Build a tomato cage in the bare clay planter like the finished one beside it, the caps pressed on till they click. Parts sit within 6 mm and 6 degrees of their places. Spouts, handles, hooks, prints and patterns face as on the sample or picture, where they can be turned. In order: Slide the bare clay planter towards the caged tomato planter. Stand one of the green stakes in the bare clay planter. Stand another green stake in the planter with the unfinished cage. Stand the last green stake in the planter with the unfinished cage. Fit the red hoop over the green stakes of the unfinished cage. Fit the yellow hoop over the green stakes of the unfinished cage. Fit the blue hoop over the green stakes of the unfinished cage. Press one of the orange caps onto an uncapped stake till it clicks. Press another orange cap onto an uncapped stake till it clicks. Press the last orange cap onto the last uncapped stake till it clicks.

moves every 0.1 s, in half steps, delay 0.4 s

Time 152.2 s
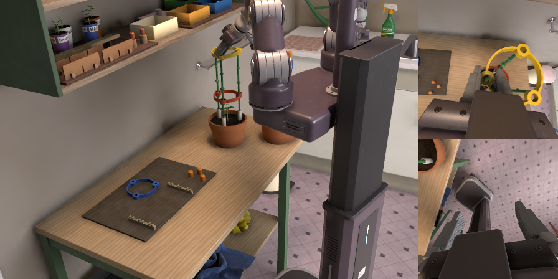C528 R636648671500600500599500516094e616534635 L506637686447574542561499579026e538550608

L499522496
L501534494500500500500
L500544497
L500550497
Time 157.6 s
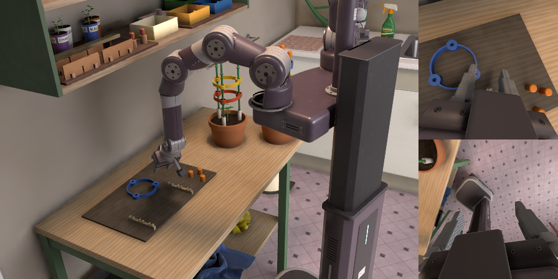C528 R636648671500600500599500516094e617534635 L443726613468577556588502547042e473612578

hold
hold
hold
hold
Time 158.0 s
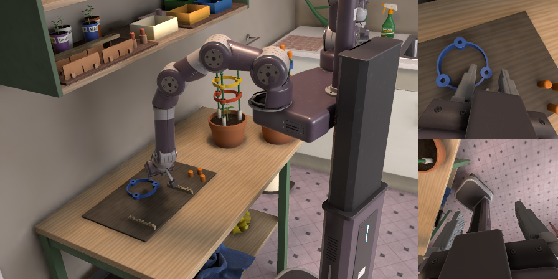C528 R636648671500600500599500516094e616534635 L439729609471574561590499544042e469619570

L503498500
hold
hold
hold
L495512509
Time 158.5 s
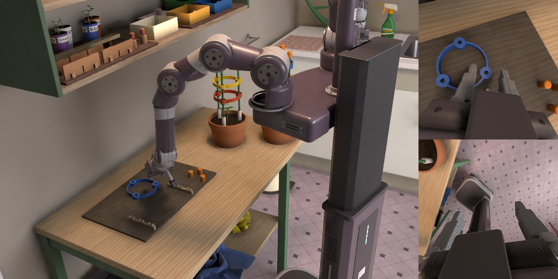C528 R636648671500600500599500516094e616534635 L439729610471574560590500544042e469618570

L490526519
L491536520
L491538515498500501500
L495536507
L498528501
